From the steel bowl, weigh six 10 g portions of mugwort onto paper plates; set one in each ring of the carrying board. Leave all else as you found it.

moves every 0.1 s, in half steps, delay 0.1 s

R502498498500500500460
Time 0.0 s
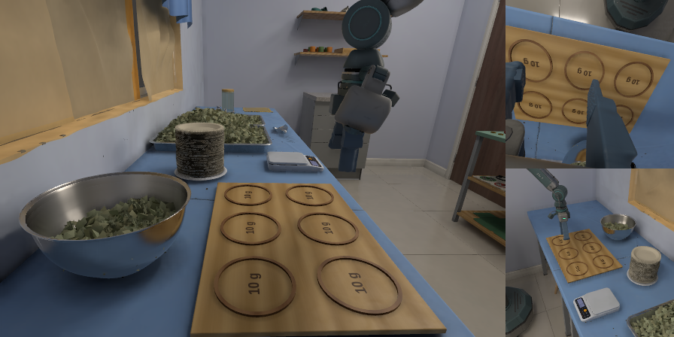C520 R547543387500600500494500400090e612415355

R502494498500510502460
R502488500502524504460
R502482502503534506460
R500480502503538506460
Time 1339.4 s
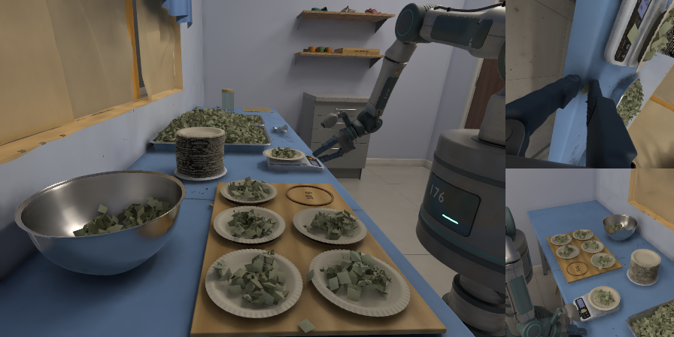C520 R565581536419559497441419497017e625460491

hold
hold
hold
hold
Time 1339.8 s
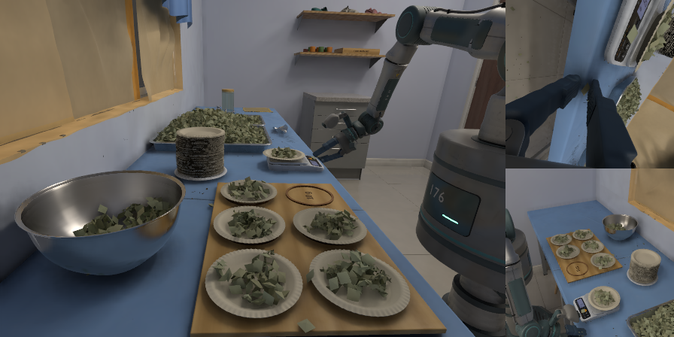C520 R566581536418558496442418497017e626461492

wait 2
R502498498500500500496
R504498498500500500493
R506496498
R506496498500500500497
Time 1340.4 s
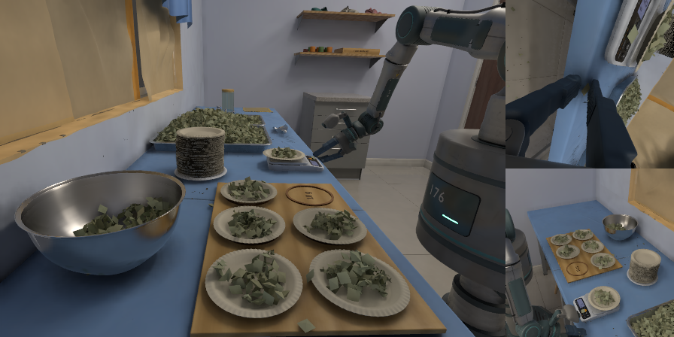C520 R566581536419558496442418497011e626461492

R506496498
hold
hold
hold
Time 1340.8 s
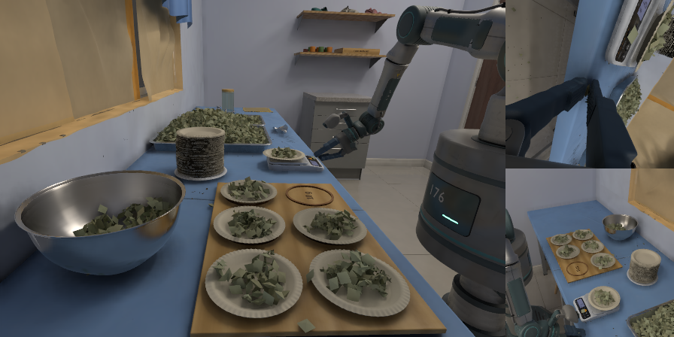C520 R567581536419558496442418497006e627461492

R502498498
R504498500500500500503
R502498500500500500503
R502496498500500500503
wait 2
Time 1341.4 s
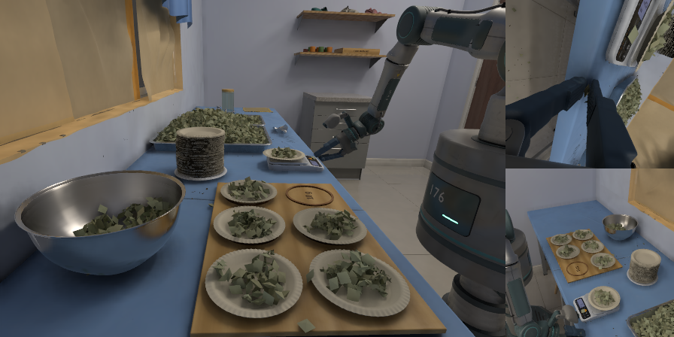C520 R567581536419558496442419497009e627461492

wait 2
R500498498500500502503
R500498498500500502503
R502498498500500500495
hold
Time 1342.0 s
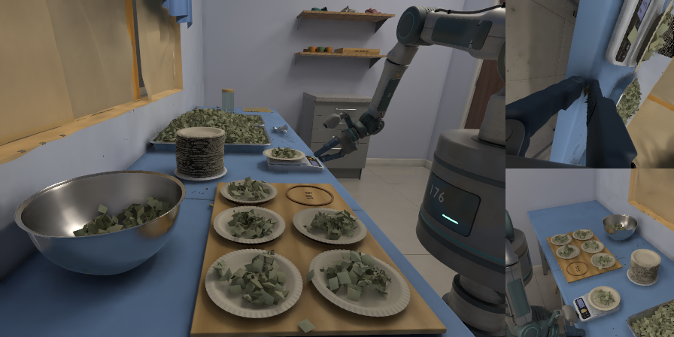C520 R567581536418557496443418497012e627462492

hold
hold
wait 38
R500490498
R500484498
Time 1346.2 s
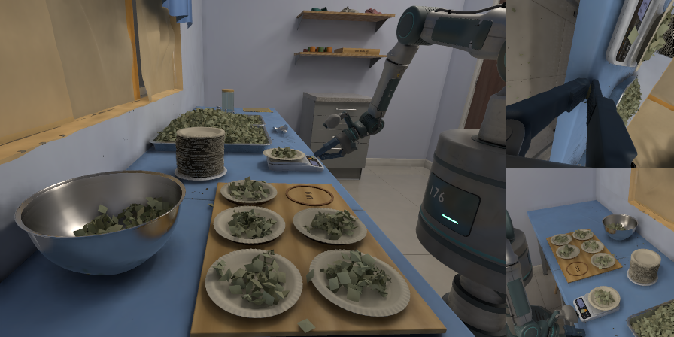C520 R567581536418558496442418497003e627461492

R502482498
R500482498
R488480499
R474476497
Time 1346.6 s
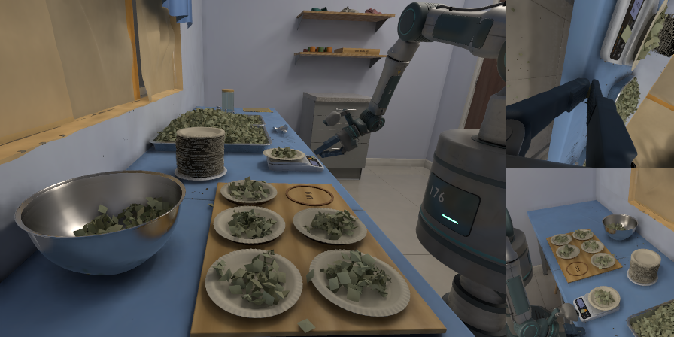C520 R567578536418558496442418497003e627459491

R466476497
R468476497
R480482499
R492490498
